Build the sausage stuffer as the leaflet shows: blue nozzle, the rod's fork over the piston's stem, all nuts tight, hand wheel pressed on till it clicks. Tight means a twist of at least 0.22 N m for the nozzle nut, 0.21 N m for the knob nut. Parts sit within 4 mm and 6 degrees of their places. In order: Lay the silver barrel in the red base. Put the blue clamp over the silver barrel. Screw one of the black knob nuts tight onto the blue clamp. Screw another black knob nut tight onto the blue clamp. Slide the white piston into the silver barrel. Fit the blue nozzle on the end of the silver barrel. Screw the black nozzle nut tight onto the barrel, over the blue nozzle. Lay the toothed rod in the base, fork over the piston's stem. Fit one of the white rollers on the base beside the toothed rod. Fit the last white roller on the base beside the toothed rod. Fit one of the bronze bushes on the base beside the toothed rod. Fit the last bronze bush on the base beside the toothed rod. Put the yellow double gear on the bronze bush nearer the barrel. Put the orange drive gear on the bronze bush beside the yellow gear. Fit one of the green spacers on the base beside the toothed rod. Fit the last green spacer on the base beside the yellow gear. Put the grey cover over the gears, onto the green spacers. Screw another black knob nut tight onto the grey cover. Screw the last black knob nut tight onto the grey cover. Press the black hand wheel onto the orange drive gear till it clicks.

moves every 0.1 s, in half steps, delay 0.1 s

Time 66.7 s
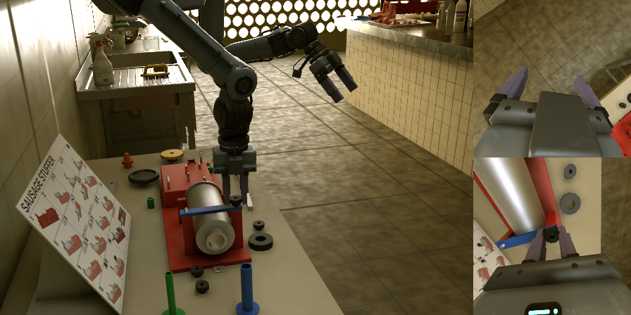C521 R493631503499600500600501507028e450508475 L577595600557577469443510419094e476575669

hold
R501500499499546499500
R501500499499594499500
R501500499500608500500
R503500500500608500500
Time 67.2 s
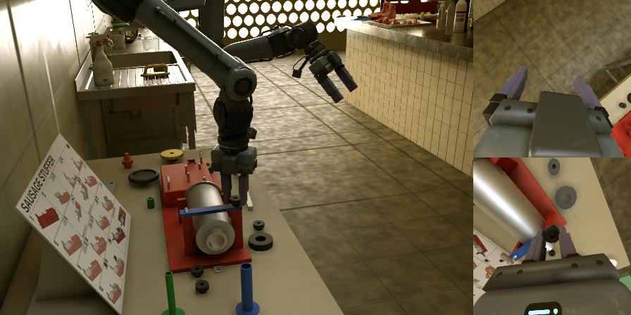C521 R493631503499600500589501454028e447512474 L577595600556577469443510419094e476575669

R503500500500610500500
R503500500500610500500
R501500499500610500500e484516499
R501500499500610500500
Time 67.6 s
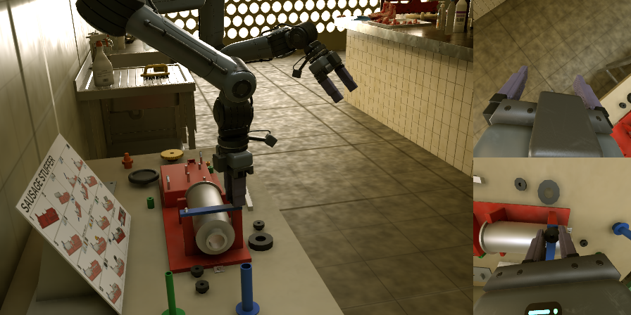C521 R493631504499600501514501401028e442517474 L577595600557577469443510419094e476575669

R501498499500610500500
R503498497500610500500
R503498497499608501500
R503498497499604501500
